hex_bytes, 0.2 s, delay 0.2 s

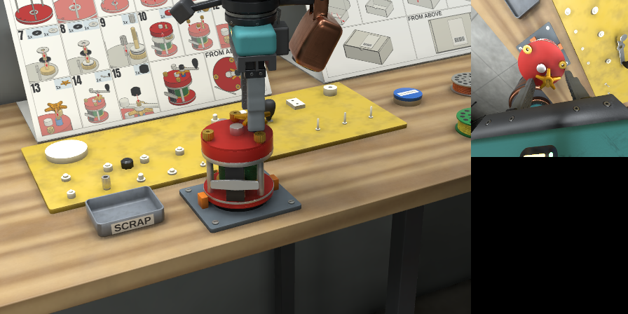R 10 387 893, 0 100 0, -10 0 99, 60. Base. Camera 515, -1 45 89, 100 3 0

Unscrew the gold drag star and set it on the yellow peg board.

800800800800800800AC4800800800
